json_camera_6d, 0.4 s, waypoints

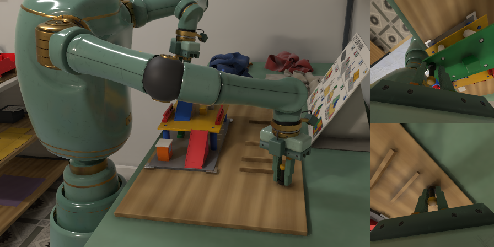R 237 132 985, 3 93 38, 71 24 -66, 19. L -14 -153 1338, -13 95 28, 54 30 -79, 32. Base. Camera 1338, -4 -92 -38
{"right": {"position": [0.237, 0.132, 0.985], "rotation": [0.701, -0.292, 0.651, 0.713, 0.242, -0.659], "gripper": 0.019}, "left": {"position": [-0.014, -0.153, 1.338], "rotation": [0.834, -0.051, 0.550, 0.537, 0.303, -0.787], "gripper": 0.032}, "base": [0.000, 0.000, 0.000]}

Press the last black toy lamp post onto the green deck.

{"right": {"position": [0.199, 0.056, 1.008], "rotation": [0.717, -0.289, 0.634, 0.696, 0.245, -0.675], "gripper": 0.000}, "left": {"position": [0.006, -0.222, 1.326], "rotation": [0.836, -0.071, 0.544, 0.537, 0.303, -0.787], "gripper": 0.032}, "base": [0.000, 0.000, 0.000]}
